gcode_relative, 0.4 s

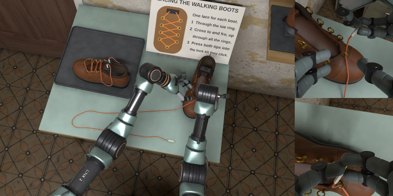R 720 -162 876, 32 -13 -94, -89 -38 -25, 0, tips 0 -7 129, 12 5 130, -12 6 130. L 713 -67 901, 17 -70 -69, -91 -37 16, 36, tips 0 27 146, 12 -26 147, -12 -26 146. Base. Camera 168 -48 2144, 35 11 -93, 32 -95 1

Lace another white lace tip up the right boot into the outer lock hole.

T1 G91 G1 X-2.3 Y3.3 Z-1.3 A10.1 B-1.4 C-0.3 S0.0
T1 M100 (index) 0.0 -1.1 -1.1
T1 M100 (middle) 0.0 -1.0 -0.8
T2 G91 G1 X1.6 Y-24.7 Z-0.7 A7.0 B-12.3 C-8.9 S35.5
